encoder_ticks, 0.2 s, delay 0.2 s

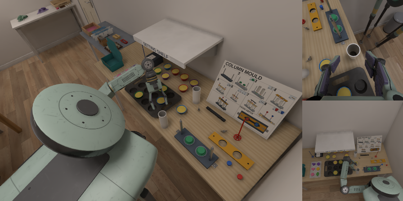R joints -78 105 70 107 39 105 89, 555 69 998, -33 -38 -87, -75 66 0, 70. Torso joints 593. Base. Camera 51 -365 1764, 49 48 -73, 54 -82 -18
1161,3241,2849,3270,2488,3241,3062,70,593,0,0,2048

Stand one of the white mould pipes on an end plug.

1152,3240,2865,3296,2490,3218,3065,70,594,0,0,2048
